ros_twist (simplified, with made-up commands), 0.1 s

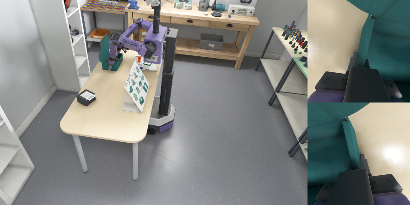R 521 -160 20, 25 1 -97, 3 -100 0, 14. L 511 80 21, 25 1 -97, 4 -100 0, 13. Base. Camera -255 1955 1315, 10 -74 -66, -98 -19 6

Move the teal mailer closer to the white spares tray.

right_twist: {linear: {x: -0.185, y: 0.098, z: 0.026}, angular: {x: 0.05, y: 0.05, z: -0.03}}
right_gripper: {position: 0.004}
left_twist: {linear: {x: -0.191, y: 0.108, z: 0.030}, angular: {x: 0.00, y: 0.00, z: 0.00}}
left_gripper: {position: 0.004}
cmd_vel: {linear: {x: 0.000, y: 0.000}, angular: {z: 0.00}}
